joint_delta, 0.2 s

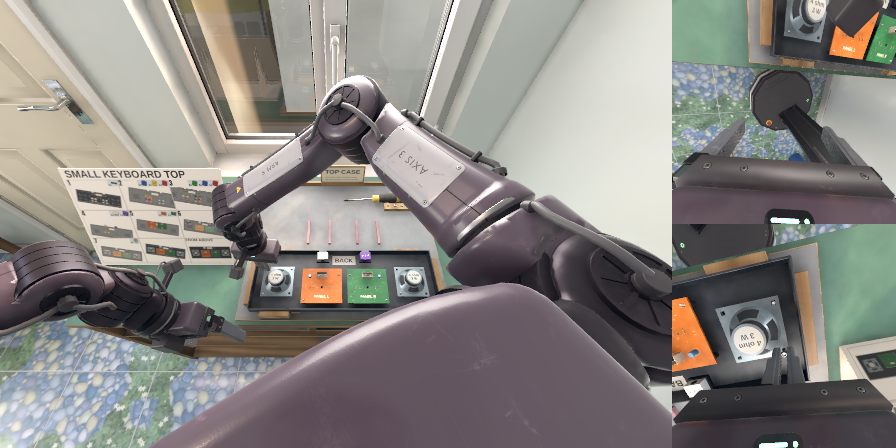R joints 91 2 -130 75 -51 10 -158, 491 -19 63, 0 0 -100, 59 81 0, 7. L joints 101 47 -121 121 -57 14 131, 329 124 174, -26 -26 -93, -46 -82 35, 110. Torso joints 766. Base. Head -30 55. Camera 119 -34 726, 49 -29 -82, -50 -87 0

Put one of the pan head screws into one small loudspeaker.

R494498496493504498497493 B500500500
